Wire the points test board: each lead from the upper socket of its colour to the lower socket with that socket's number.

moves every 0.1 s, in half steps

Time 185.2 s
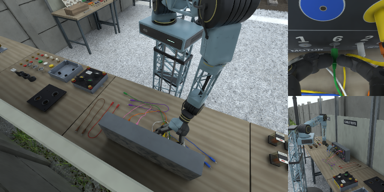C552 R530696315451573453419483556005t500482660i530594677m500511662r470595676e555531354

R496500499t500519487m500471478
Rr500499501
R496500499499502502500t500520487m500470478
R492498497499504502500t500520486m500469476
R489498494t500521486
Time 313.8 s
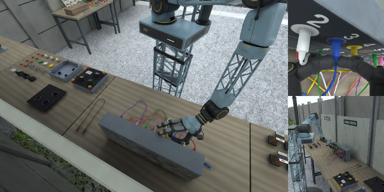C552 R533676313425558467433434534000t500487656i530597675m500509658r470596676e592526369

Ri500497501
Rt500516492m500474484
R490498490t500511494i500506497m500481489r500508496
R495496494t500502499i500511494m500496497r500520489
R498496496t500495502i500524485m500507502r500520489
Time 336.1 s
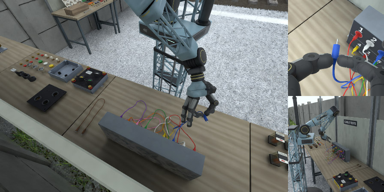C552 R569639330519573434403504476006t500483658i530594676m500512661r470594676e476504375

R457486527500538497500
R455490529500538497500
R452496529500540497500
R450502529500540497500
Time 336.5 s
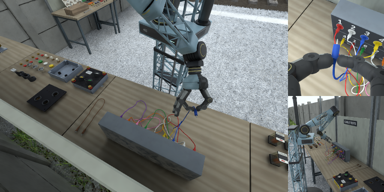C552 R558637336502572431400507505006t500483658i530594676m500512661r470594676e475505376

R447510530500538497500e491530488
R441516531498538499500e487538487
R433526535498538499500
R429536536498538499500
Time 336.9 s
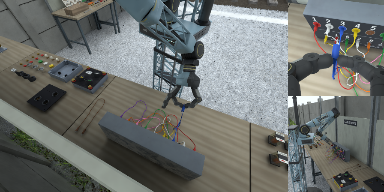C552 R545639343484572432406509532006t500483658i530594676m500512661r470594676e472512374

R423550534498532499500
R420560532498522499500
R418570528t500516489m500475484
R422576523502504501500t500513492i500497501m500480488r500497501
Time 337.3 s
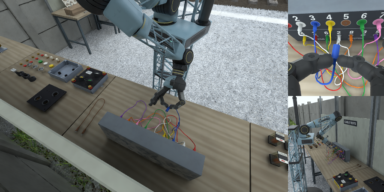C552 R528652349474571435412511547006t500483658i530594676m500512661r470594676e463524374

R427580517t500510494i500496502m500486492r500496502
R430584509t500511493i500498501m500484490r500498501
R433586502t500512492i500501500m500481488r500501500
R435588496500500500500t500514491m500479486r500502499
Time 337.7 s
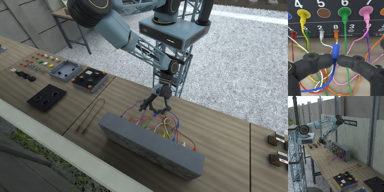C552 R513669351473571435413511548006t500483658i530592678m500512661r470592678e453537378

R441590485t500515490i500502499m500477484r500502499
R444588477t500517489m500475483
R453578469i500501499m500473481
R460566464500500500500t500518489
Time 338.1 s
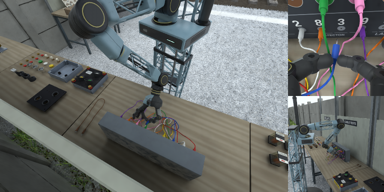C552 R501688346473571435413511547006t500483658i530594677m500512661r470594677e447549381

R468554463m500472480
R474540468
R486522482
Rt500517490m500474482
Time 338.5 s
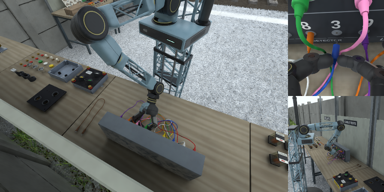C552 R496697340473571435413511547006t500483659i530594676m500512661r470594677e446554381

Rt500513492i500498501m500479486r500498501
Rt500510494i500496502m500484490r500496501
Ri500498501m500485491r500498501
Rt500509495r500501500
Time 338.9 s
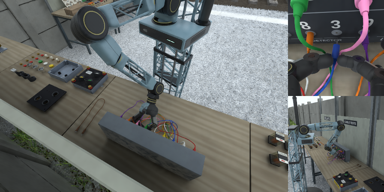C552 R496697340473571435413511547006t500483659i530592677m500512662r470591678e446554381

Ri500502499r500503499
R501500498
R499498494
R497498490
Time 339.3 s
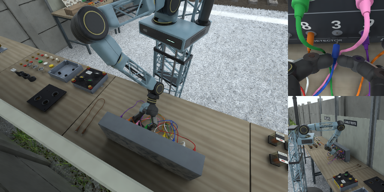C552 R496697340473571435413511547006t500483659i530593677m500512662r470594677e446554381

R496498489
R496498489
R494498491
R495500494
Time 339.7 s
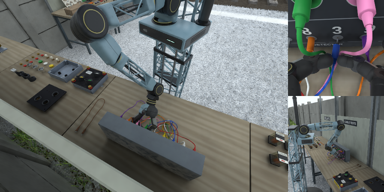C552 R495697337473571435413511547006t500483659i530593676m500512662r470594677e446553381

R496500495
R496500495
R494500495500506500500
R492500497500508500500
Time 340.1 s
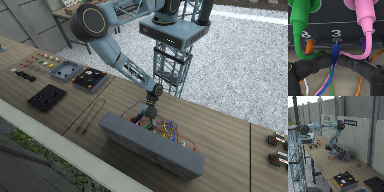C552 R494697336472571435413511549005t500483659i530594676m500512661r470594677e446553381

Rt500510494i500501500m500484490r500501499
Rt500512493m500481489
Rt500514492m500479486
Rt500515491m500476485
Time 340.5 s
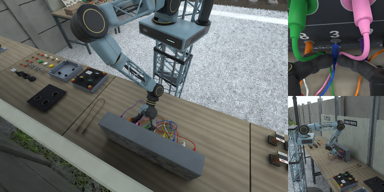C552 R494696336471571436414511550005t500483659i530595676m500512662r470594676e446553381

R497502498500502500500t500518488m500472479
R494500495501504498500t500520487m500470478
R490500493
R490500493
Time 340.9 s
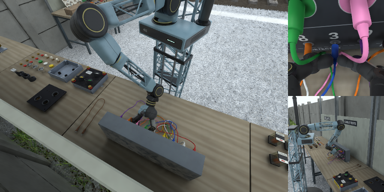C552 R493696336471572437415511552005t500483659i530595676m500512662r470595676e446553382

R493500492t500518488i500501499m500471479r500502500
Rt500512492i500512494m500481486r500511495
Rt500502497i500521488m500497495r500522488
Rt500498499i500520488m500505498r500522486
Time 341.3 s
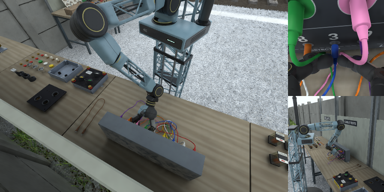C552 R493696335471572437415511552006t500483658i530609669m500512661r470610669e446552382

Rt500497499i500518487m500506498r500520486
Rt500497500i500518485m500506500r500510492
Ri500516486m500503501r500507494
Rt500498501i500512489
